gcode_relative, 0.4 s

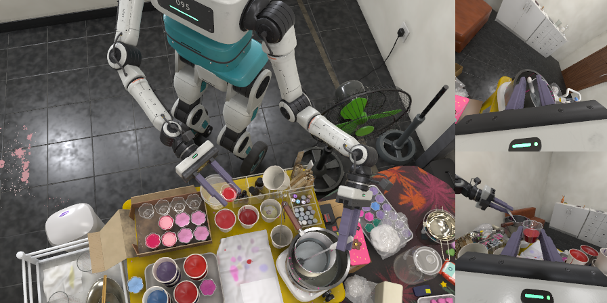R 467 374 241, 21 97 -14, 98 -21 0, 43. L 398 716 200, 84 32 -44, 54 -43 73, 28. Camera 792 590 1347, -36 -25 -90, -56 83 0

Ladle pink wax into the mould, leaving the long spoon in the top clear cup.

T1 G91 G1 X0.0 Y0.0 Z0.0 A0.0 B0.0 C0.0 S41.5
T2 G91 G1 X0.4 Y-0.7 Z0.4 A-0.1 B0.5 C0.0 S23.9
